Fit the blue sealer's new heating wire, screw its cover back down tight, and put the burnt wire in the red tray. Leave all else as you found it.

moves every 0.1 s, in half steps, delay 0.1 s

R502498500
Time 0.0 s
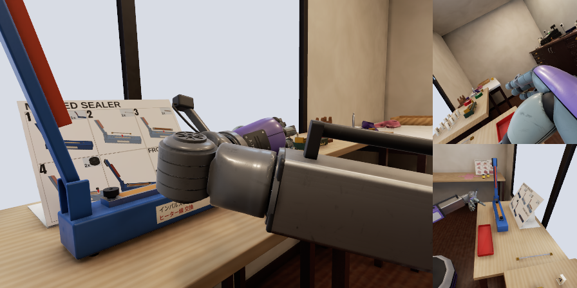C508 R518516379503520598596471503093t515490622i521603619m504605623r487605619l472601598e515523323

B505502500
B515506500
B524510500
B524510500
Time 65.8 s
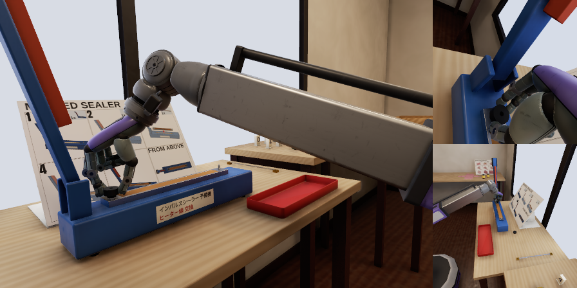C508 R450536373500600501400500495022t516528622i523566623m505564622r492530574l483531564e499494366

R502498498500612500500t500501499i500500499m500500499l500500501
R500496498502616500500t501501499
R502496498502616500500t500502500i501500500m501502500r500501503l499502506
R500496500502616498500t500500501i501503500m501503501
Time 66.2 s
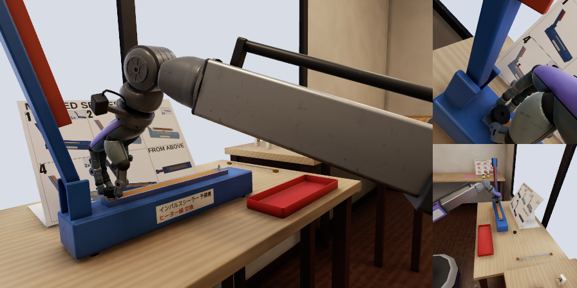C508 R451536372500600499424501565023t515528621i523567622m505565622r492531575l483530565e497494349

R500498500502606498500t501508498i500499500m501499500r500500501l499501504
R500498500502534498500t502516495i499494499m500494498r500499496l501500498
R502498500502446498500t502521492i499491498m500490497l501499496
R504496501500398500500r500499496l502499496
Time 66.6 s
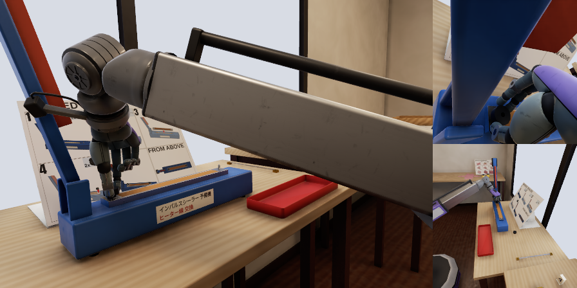C508 R450536372500600500475500597022t515529621i523566622m506566622r492531577l482532569e484494340

R502496502500386500500i499493498r500499496l502500496
R502496502500384502500m499491497r500499496l502500496
R502496502500384502500t500515495i499495499m499493497l501500498
R502496502498384502500t500506498i500498500m500497499r500500501l500500501
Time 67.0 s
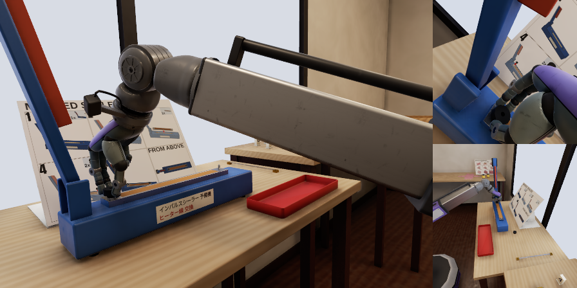C508 R451536372501600500415500552020t517530621i523565622m506565622r492530572l484531563e498494352

R502496502498394502500t499500500i501500500m501501500l499500502
R502496502498466502500t499499500i500501500m501501500r500501502
R502498500500550502500m500502500l500500502
R502498498500600500500m500501500
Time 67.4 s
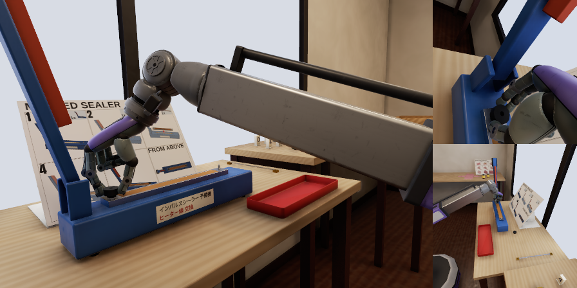C508 R451536373500600500400500495023t517528622i524566622m507566622r492530573l483531564e499494367

R502496498500612500500t500502500i500498500m500499500
R500496500502614500500t501503500
R500496500502614500500t500500501i500503501m500501501r499501504l499502506
R500498500502606500500i500504501m500498501
